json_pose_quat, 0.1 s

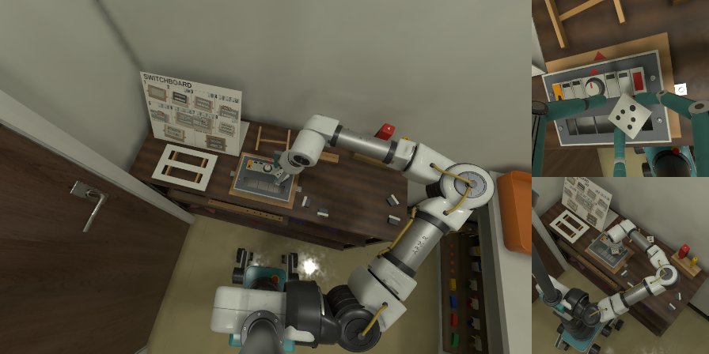R 505 -24 125, 15 20 -97, -75 -61 -25, 45, tips 0 -27 200, 26 14 200, -26 14 200. Base. Camera 162 -2 953, 36 4 -93, 9 -100 0
{"arm": {"position": [0.505, -0.024, 0.125], "rotation": [0.125, -0.897, 0.424, -0.024], "gripper": 0.045, "thumb": [0.000, -0.027, 0.200], "index": [0.026, 0.014, 0.200], "middle": [-0.026, 0.014, 0.200]}, "base": [0.000, 0.000, 0.000]}

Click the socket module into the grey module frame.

{"arm": {"position": [0.487, 0.054, 0.120], "rotation": [0.189, -0.951, 0.243, -0.011], "gripper": 0.030, "index": [0.009, 0.012, 0.196], "middle": [-0.009, 0.011, 0.197]}}
